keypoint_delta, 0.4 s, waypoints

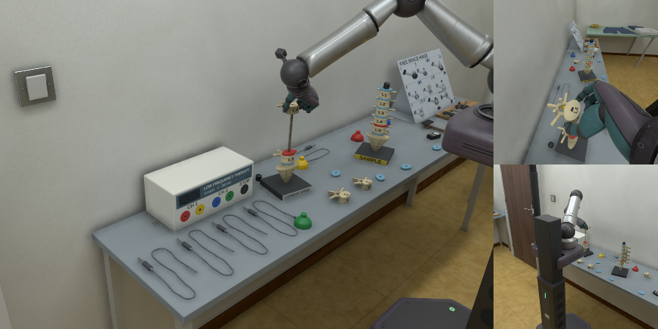R 167 522 1406, -31 82 49, 85 0 53, 29, tips 15 17 124, 15 76 125, 6 45 63, -11 43 56, -22 42 51. Base. Camera 817, 2 46 89, 100 -4 0

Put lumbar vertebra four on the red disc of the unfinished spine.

R500572500512501507487501491t501514498i501487498m500500500r500500500l500500500 B500500500
